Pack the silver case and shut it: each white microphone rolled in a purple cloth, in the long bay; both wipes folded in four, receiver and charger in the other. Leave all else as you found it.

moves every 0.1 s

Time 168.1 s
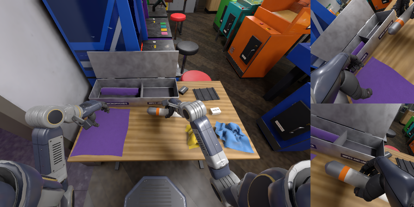C552 R518638344464593503509500600037t515519624i521572626m504570626r488569621l473570609e567631257 L437622326503600507465508407064t515492624i521414625m504413625r488413621l472411609e421627245 E500552

R477501497500491500500 L502501494
R484501498500494500500 L501501496499501500500
R493499499 L501500497
hold
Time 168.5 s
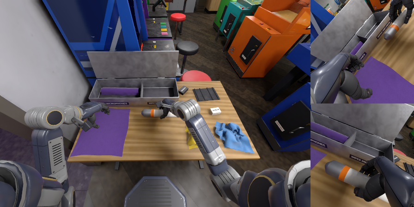C552 R510638343465594499499500600037t515519624i521571625m504570626r488569621l473570609e567630261 L438623324503600506463507407064t515492624i521414625m504413625r488413621l472411609e422628244 E500552

R501499499501500501500
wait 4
R501499499
hold
R501498499
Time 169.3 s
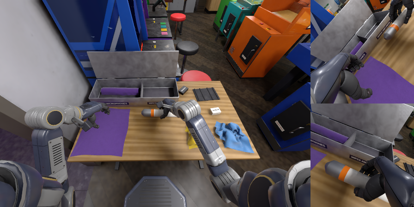C552 R511638343464593500499500600037t515519624i521571625m504570626r488569621l473570609e567630260 L438623324503600506463507407064t515492624i521414625m504413625r488413621l472411609e422628244 E500552

hold
hold
hold
B499503500
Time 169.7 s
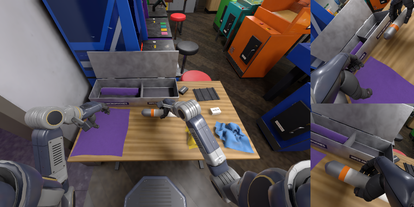C552 R511638343464593500499500600037t515519624i521571625m504570626r488569621l473570609e567630260 L438623324503600506463507407064t515492624i521414625m504413625r488413621l472411609e422628244 E500552

B497512500
B493525501
B490538502
B487548502
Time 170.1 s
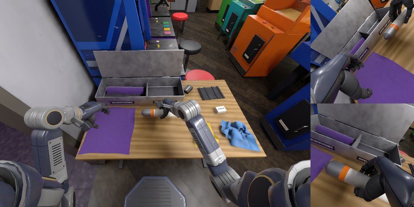C552 R510638343463593500499500600037t515519624i521571625m504570626r488569621l473570609e568630260 L437623324502600506463506407064t515492624i521414625m504413625r488413621l472411609e423628244 E500552

R496499498500500499500t499526493m501492498l500499500 B485555502
B484558502
R502499500 B484558502
B485555501
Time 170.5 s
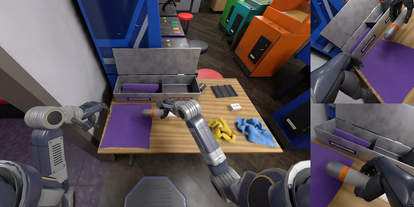C552 R511638343464593500499500600037t515519624i521571625m504570626r488569621l473570609e571630261 L438623324503600506463507407064t515492624i521414625m504413625r488413621l472411609e425628245 E500552

B487548501
B490538501
B493527501
L504499500500500501500 B497514501
